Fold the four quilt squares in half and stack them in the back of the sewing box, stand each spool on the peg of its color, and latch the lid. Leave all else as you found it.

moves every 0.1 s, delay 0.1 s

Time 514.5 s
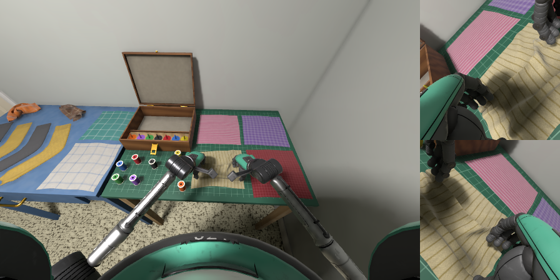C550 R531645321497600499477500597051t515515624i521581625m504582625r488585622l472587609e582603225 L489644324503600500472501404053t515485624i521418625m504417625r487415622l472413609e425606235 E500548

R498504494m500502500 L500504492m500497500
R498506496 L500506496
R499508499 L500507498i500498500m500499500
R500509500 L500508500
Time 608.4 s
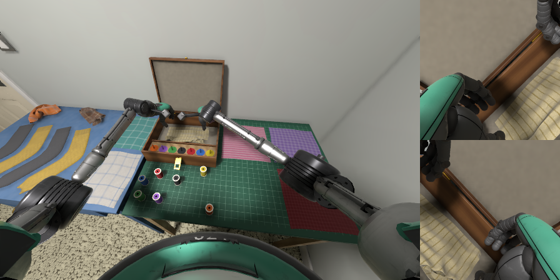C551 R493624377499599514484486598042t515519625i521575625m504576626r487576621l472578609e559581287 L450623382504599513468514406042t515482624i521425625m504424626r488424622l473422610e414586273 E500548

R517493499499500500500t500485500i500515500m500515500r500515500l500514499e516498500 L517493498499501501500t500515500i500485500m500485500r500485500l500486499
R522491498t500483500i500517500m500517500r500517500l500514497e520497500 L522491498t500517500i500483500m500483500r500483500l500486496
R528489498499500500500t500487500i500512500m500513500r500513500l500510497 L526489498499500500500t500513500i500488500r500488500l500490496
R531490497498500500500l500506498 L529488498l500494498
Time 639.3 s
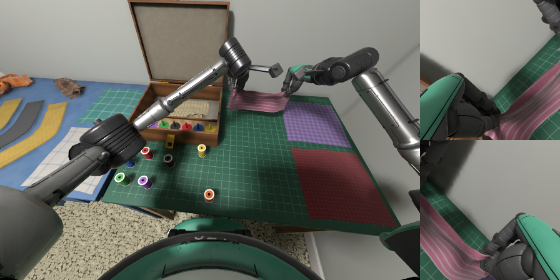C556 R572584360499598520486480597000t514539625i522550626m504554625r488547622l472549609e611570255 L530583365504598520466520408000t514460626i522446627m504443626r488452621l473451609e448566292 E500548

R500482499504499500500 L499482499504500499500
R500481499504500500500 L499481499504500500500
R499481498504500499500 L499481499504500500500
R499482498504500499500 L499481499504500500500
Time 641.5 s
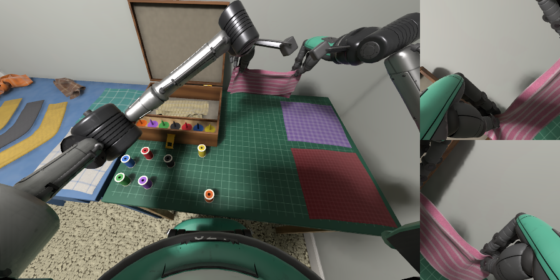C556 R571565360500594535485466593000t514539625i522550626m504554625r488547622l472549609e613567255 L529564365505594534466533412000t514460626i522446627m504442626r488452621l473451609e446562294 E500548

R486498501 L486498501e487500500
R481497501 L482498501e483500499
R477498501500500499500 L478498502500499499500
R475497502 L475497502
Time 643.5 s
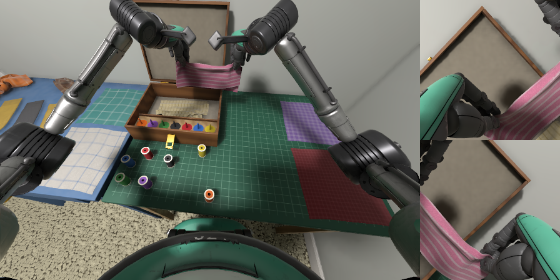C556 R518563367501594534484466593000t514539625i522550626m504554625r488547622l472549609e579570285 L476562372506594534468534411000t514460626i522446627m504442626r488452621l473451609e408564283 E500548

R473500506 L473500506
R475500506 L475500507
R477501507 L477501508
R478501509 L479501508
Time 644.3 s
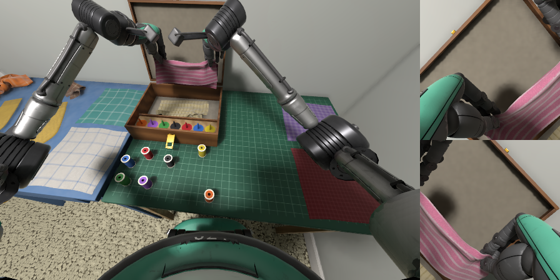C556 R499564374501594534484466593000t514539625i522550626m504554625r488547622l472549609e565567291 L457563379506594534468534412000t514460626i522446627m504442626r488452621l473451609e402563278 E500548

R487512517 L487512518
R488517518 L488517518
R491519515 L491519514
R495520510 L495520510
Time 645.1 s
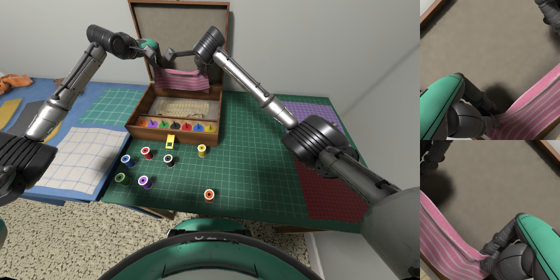C556 R492580385501594534484466593000t514539625i522550626m504554625r488547622l472549609e556568291 L450579390506594534468534412000t514460626i522446627m504442626r488452621l473451609e404566278 E500548

R501516501 L500516500
R501511500 L501511500
R501506500 L500505500
hold
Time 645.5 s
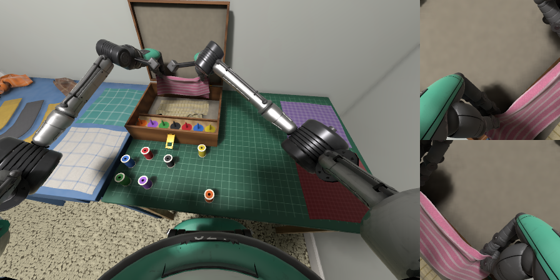C556 R492586385501594534484466593000t514539625i522550626m504554625r488547622l472549609e557570290 L450586390506594534468534412000t514460626i522446627m504442626r488452621l473451609e404568277 E500548

hold
hold
hold
hold
R500502500 L500502500
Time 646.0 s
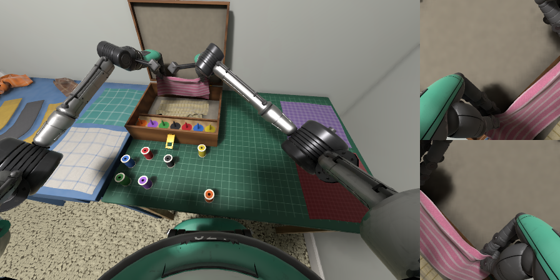C556 R492587385501594534484466593000t514539625i522550626m504554625r488547622l472549609e557570290 L450586390506594534468534412000t514460626i522446627m504442626r488452621l473451609e404568277 E500548

R500504500 L500504501
R500507501 L501508501
R500510501 L501510501
R500512501 L500512501
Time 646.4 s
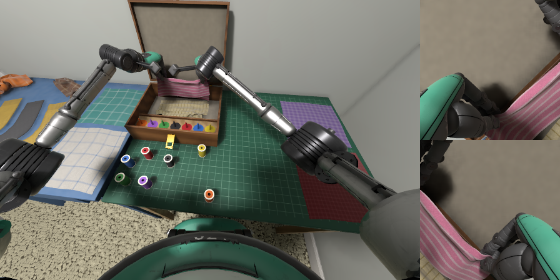C556 R492589386501594534484466593000t514539625i522550626m504554625r488547622l472549609e557570289 L450588391506594534468534412000t514460626i522446627m504442626r488452621l473451609e405569277 E500548

R501512500 L500512501
R500511500 L500511500
R500511500 L500510499
R500509497500501501500 L500509497
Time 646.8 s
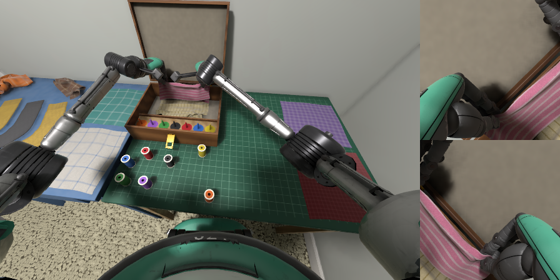C556 R492595386501594534484466593000t514539625i522550626m504554625r488547622l472549609e557573288 L450594391506594534468534412000t514460626i522446627m504442626r488452621l473451609e405571276 E500548

R500508493 L500509494499500500500
R499507490 L499507490
R499507487 L499506487
R499506487 L499506486
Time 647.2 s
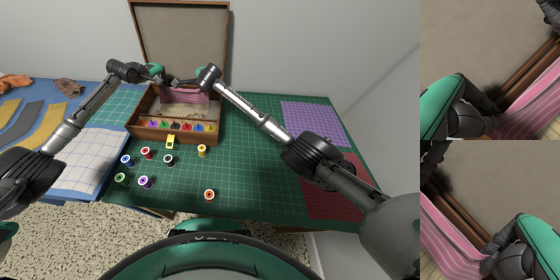C556 R492598383500594534485466593000t514539625i522550626m504554625r488547622l472549609e558575286 L450597388506594534468534411000t514460626i522446627m504442626r488452621l473451609e404572274 E500548

R499507487 L499506487
R499507489499500500500 L499507489499500500500
R499507489498500500500 L499508490498500501500
R500507490498500500500e505502498 L499508490498500501500
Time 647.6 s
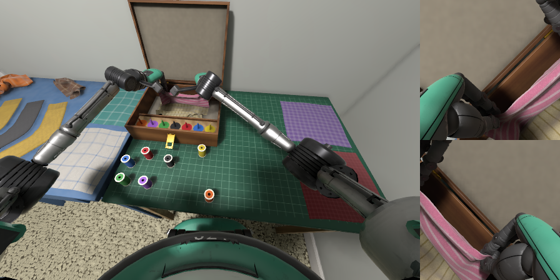C556 R492602377500594533485467593000t514539625i522550626m504554625r488547622l472549609e560579283 L449601382505594532468532411000t514460626i522446627m504442626r488452621l473451609e401574269 E500548

R499507490498500500500 L500508489498500500500
R499507490498500500500 L499507489498500500500
R499508489497500500500 L499507490498500500500
R499508489 L499508490498500500500e494498495
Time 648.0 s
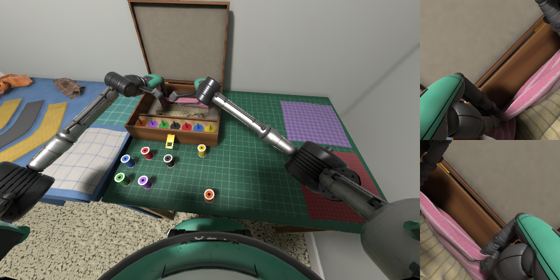C556 R491605372500595530485470594000t514539625i522550626m504554625r488547622l472549609e561580282 L449604377505595530468530410000t514460626i522446627m504442626r488452621l473451609e399575266 E500548

R499508490498500500500 L499507490498500500500
R500508490498500500500 L499507490498500500500
R500508490498500500500 L500508490498500500500
R499508491498500500500 L500508490498500500500
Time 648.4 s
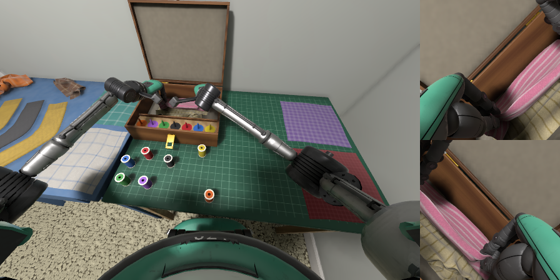C556 R491609368500596528485473595000t514539625i522550626m504554625r488547622l472549609e562583280 L449608373505596527468527409000t514460626i522446627m504443626r488452621l473451609e397575264 E500548

R499508491498499500500 L499507491498500500500
R499507491498499500500 L499507491498500500500
R499506492 L499506492498500500500
R499504494499500500500 L499505495
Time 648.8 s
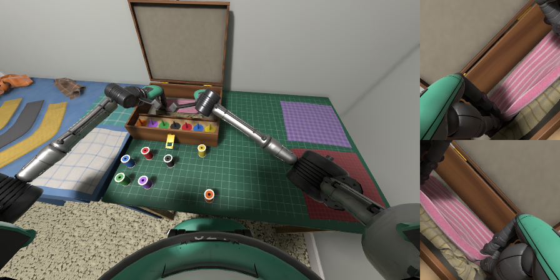C556 R490612364500597525484475596000t514539625i522550626m504554625r488547622l472549609e563584278 L448611369505597524468525409000t514460626i522446627m504443626r488452621l473451609e395575261 E500548

R500503496 L500504496
R500502498
hold
hold
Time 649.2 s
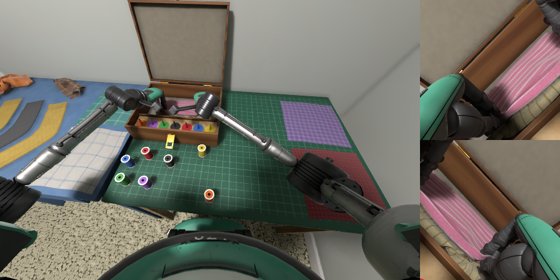C556 R490613363500597525484476596000t514539625i522550626m504554625r488547622l472549609e563585278 L448612368505597524468524408000t514460626i522446627m504443626r488452621l473451609e395575261 E500548

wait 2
Rt502509497i499496498m500499500r500501500l500501500 Lt502489497i499507498m501502499r500499500l499499501
Rt501502499i499502500m500503501r499507500l499507500 Lt501498499i499501499m500499499r500493501l498493501
Rt501494499i499511501m500508501r500511500l499513500 Lt501507499i499491500m500495499r500487501l500490501
Rt501492500i499513501m500509501r500514500l500515500 Lt501510499i499492500m500494500r500489500l501489500
Rt501491500i500512499m500506500r500510500l501509500 Lt501510498i500488499r500492499l501490500
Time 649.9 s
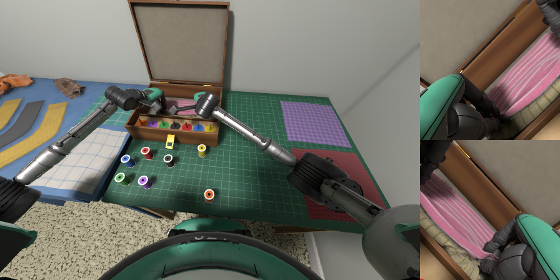C556 R490613363500597525484476596005t514537624i521555627m504559625r487556622l472558609e563585278 L448612368505597524468524408006t515462625i521444627m504440625r487443622l472443610e395575261 E500548

Rt500495500i500506499r500506500l501505500 Lt500506499i500495498r500495500
Lt500502500i500498499
hold
Lr500499500
hold
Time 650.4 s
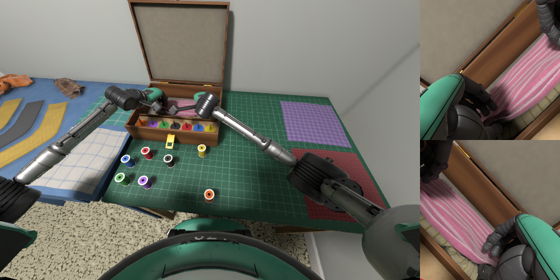C556 R490613363500597525484476596018t515530624i521564625m504563625r487564622l473566609e563585278 L448612368505597524468524408019t515470625i521436625m504436625r487436622l472435610e395575261 E500548

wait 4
R500498498 L499499498
R500497497499500501500 L499497497499501501500
R500496495 L500495495
R500494493498501500500 L500494493498500501500
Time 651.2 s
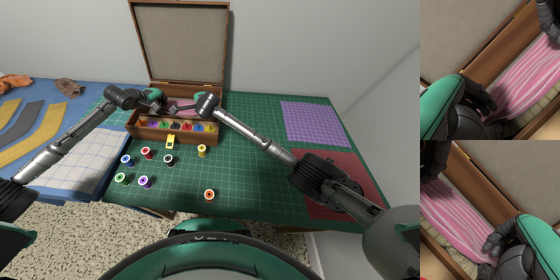C556 R490612362499597524484476596018t515530624i521564625m504563625r487564622l473566609e563585277 L448611367505597523467523408019t515470625i521436625m504436625r487436622l472435610e394575260 E500548

R500492492497500500500 L499493491
R499491492 L499491492498500500500
R499490493498500500500 L500490493497500500500
R500489495497500500500 L500489495497500500500
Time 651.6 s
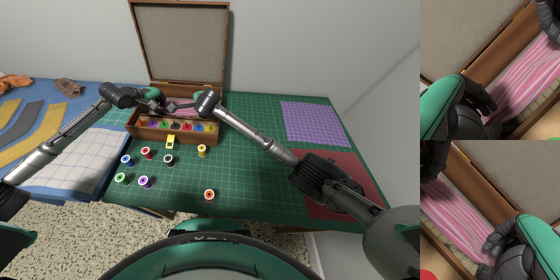C556 R490609358499598521484479597018t515530624i521564625m504563625r487564622l473566609e564585277 L447608364504598520467521408019t515470625i521436625m504436625r487436622l472435610e392573259 E500548

R500488499498500500500 L500489498
R500488501498500500500 L500488500498501500500
R500488502498500500500 L500487502
R500487503 L500487503498500500500
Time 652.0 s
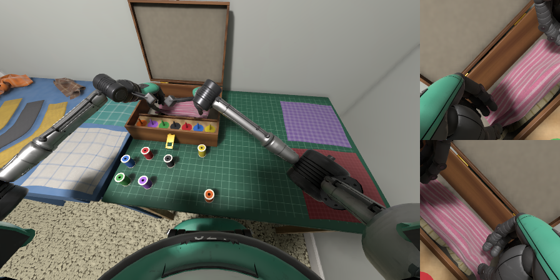C556 R490603358499598517485483597018t515530624i521564625m504563625r487564622l473566609e563583279 L447603363504598517467518407019t515470625i521436625m504436625r487436622l472435610e392571261 E500548

R500487503499500500500 L501488504
R500488503498500500500 L501487504499500500500
R501488504 L500488504
R501488504e500492507 L500488504499500500500
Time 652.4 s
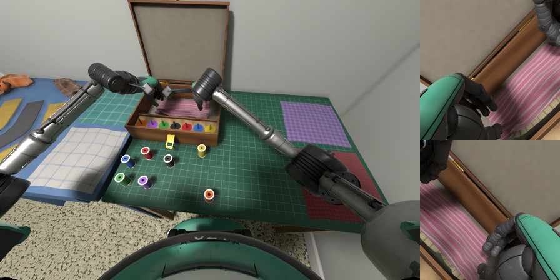C556 R490599359499599516485484598018t515530624i521564625m504563625r487564622l473566609e562581281 L448598364504599515467516407019t515470625i521436625m504436625r487436622l472435610e393570263 E500548

R501489505 L501488504
R501488505499500500500 L501488505
R500489505 L500489505
R500488506 L500489505499500500500
